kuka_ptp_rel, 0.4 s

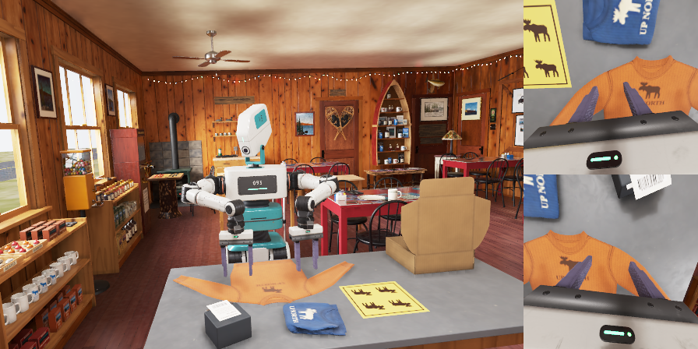R joints 94 19 -99 61 -84 84 48, 594 -141 114, 2 0 -100, -12 -99 0, 88. L joints 94 18 -100 59 -83 84 47, 595 137 113, 2 0 -100, 11 -99 0, 60. Torso joints 356. Base. Camera 1890 -195 672, -98 12 -13, 13 99 -4

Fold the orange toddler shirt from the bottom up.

R: PTP_REL {A1 -5.47, A2 -5.51, A3 -0.83, A4 -10.49, A5 -0.71, A6 -3.36, A7 -0.60}
R: GRIP(46.2)
L: PTP_REL {A1 -5.44, A2 -4.99, A3 -0.94, A4 -9.81, A5 -0.93, A6 -3.38, A7 -0.28}
L: GRIP(49.7)
